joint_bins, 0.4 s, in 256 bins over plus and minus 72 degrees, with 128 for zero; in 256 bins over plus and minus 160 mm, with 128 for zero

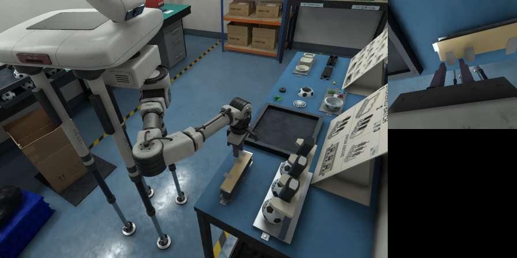R joints 73 94 -90 133 94 -87 75, 586 -37 890, 0 0 -100, -25 -97 0, 32. Torso joints 621. Base. Camera 689 -716 1631, -29 69 -66, 95 31 -10

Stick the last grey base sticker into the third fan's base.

128 128 128 128 128 128 128 58 128 128 128 128
